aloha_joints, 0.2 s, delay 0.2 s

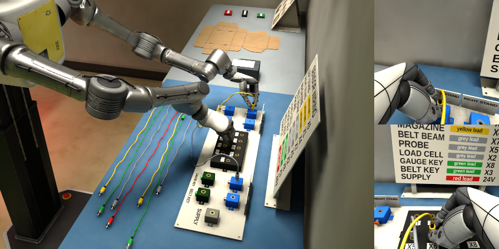R joints 74 21 -81 62 -144 46 -70, 768 73 69, 19 46 -87, 94 -35 3, 0, tips 17 39 134, 18 61 135, 7 48 69, -11 46 61. L joints 39 33 -34 70 20 -49 81, 837 305 71, 32 -39 -86, -82 -57 -4, 0, tips 17 -40 134, 17 -62 136, 7 -48 69, -11 -46 61. Torso joints 820. Base. Camera 908 -1108 926, -20 80 -57, 97 24 1
[0.683, 0.583, -0.599, 1.228, 0.346, -0.847, 1.419, 0.00, 0.017, -0.040, 0.134, 0.017, -0.062, 0.136, 0.007, -0.048, 0.069, -0.011, -0.046, 0.061, 1.288, 0.367, -1.420, 1.091, -2.505, 0.801, -1.215, 0.00, 0.017, 0.039, 0.134, 0.018, 0.061, 0.135, 0.007, 0.048, 0.069, -0.011, 0.046, 0.061, 0.820, 0.000, 0.000, 0.000]

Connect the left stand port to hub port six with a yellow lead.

[0.686, 0.564, -0.606, 1.177, 0.343, -0.815, 1.411, 0.00, 0.021, -0.067, 0.122, 0.023, -0.034, 0.123, 0.007, -0.049, 0.068, -0.011, -0.047, 0.060, 1.272, 0.344, -1.425, 1.044, -2.510, 0.776, -1.226, 0.00, 0.020, 0.067, 0.123, 0.022, 0.035, 0.122, 0.007, 0.048, 0.068, -0.011, 0.046, 0.060, 0.819, 0.000, 0.000, -0.001]
